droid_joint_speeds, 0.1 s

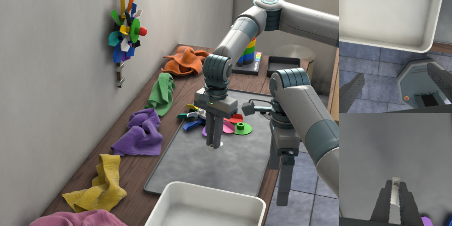R joints 98 33 -105 99 -85 78 11, 624 -165 73, 0 0 -100, 80 -60 0, 15. L joints 100 49 -80 122 -75 101 -105, 492 233 227, 0 0 -100, 0 -100 0, 128. Torso joints 621. Camera 720 1313 1048, 2 -86 -51, -100 -3 0

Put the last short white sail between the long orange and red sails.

[0.08, 0.60, -0.03, 0.15, 0.01, 0.10, 0.28, 1.00, 0.00, 0.00, 0.00, 0.00, 0.00, 0.00, -0.01, 0.00, 0.000]
